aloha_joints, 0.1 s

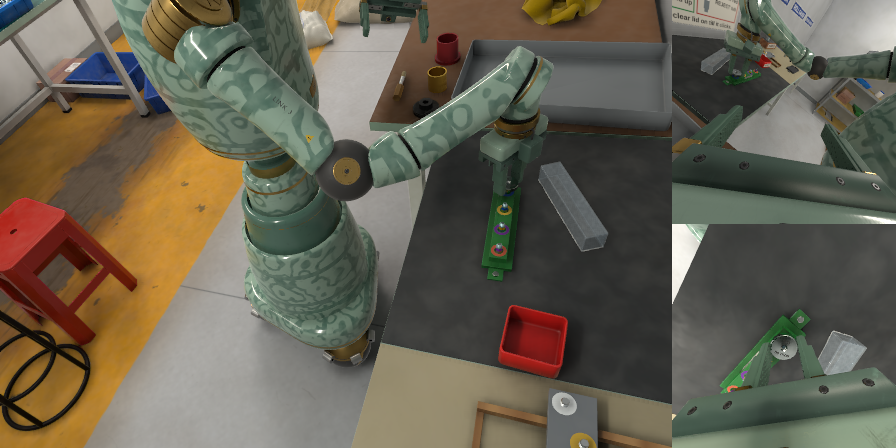R joints 48 25 -35 82 90 -132 -56, 529 -244 46, 0 -1 -100, 74 68 -1, 35. L joints 53 62 -75 132 121 -24 147, 334 48 200, 7 -96 -28, -94 -15 31, 110. Torso joints 346. Base. Camera 398 -884 682, -20 64 -74, 98 10 -18
[0.932, 1.081, -1.306, 2.300, 2.111, -0.425, 2.569, 1.00, 0.830, 0.442, -0.618, 1.429, 1.564, -2.306, -0.978, 0.32, 0.346, 0.000, 0.000, 0.000]

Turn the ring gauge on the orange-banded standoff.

[0.933, 1.081, -1.307, 2.301, 2.108, -0.424, 2.570, 1.00, 0.835, 0.451, -0.635, 1.437, 1.569, -2.302, -1.456, 0.22, 0.346, 0.000, 0.000, 0.000]
